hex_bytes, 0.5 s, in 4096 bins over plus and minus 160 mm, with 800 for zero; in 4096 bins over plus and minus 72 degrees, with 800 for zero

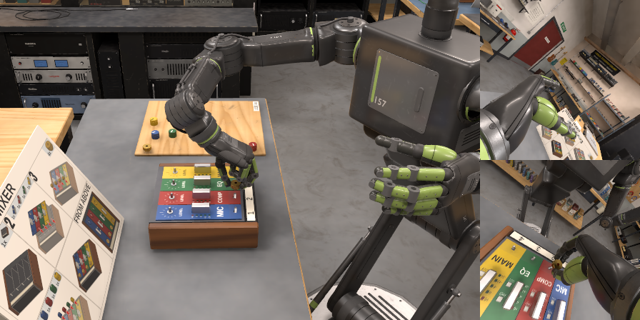R 1 663 908, 0 100 1, 100 0 2, 18, tips 15 31 124, 24 63 125, 6 63 125, -10 43 56, -22 42 51. L 201 363 556, -96 -9 28, 26 13 96, 96, tips 15 12 123, 21 -106 124, 4 -106 125, -13 -107 122, -28 -104 102. Base. Camera 782, 1 55 83, 100 -2 0

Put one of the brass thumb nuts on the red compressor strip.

8177F880F800800800F95800800800800800800800800800800800800800800800800800800800800800000800800800800800800800800800800800800800800800800800800
